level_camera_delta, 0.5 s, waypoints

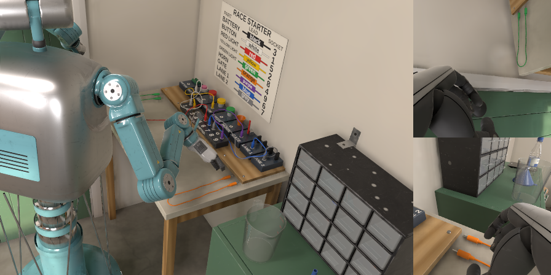R 126 925 1149, 48 82 32, 55 0 -84, 29, tips 16 17 109, 16 78 110, 6 44 75. L -463 699 1413, -48 87 16, -33 -1 -95, 12, tips 18 -28 107, 17 -66 108, 7 -44 74. Base. Camera 994, 5 58 82, 100 -9 0

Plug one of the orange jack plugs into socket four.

R505528476501504498505t499497501i499502501 L500500500500500500501t500500500i499499500m500500500 B500500500
